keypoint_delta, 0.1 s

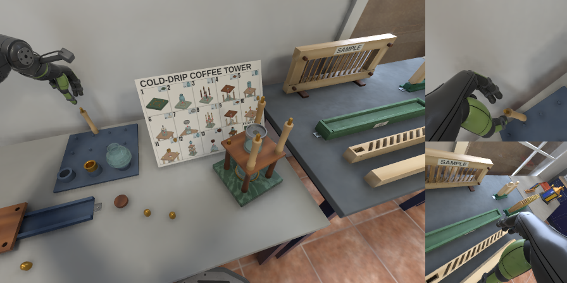R 533 210 409, 0 100 -1, 66 0 75, 96, tips 15 -12 123, 21 106 124, 4 106 125, -13 107 122, -28 104 102. L -457 390 541, 0 100 0, 19 0 -98, 30, tips 14 -25 124, 24 -69 125, 6 -69 126, -10 -41 66, -22 -39 60. Base. Camera 1301, 0 75 66, 100 0 0

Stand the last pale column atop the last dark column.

R500500500499500500499500500t500500500 L485525506502500498499499506t500500500i500499500m500500500r500500500l500500500 B500500500
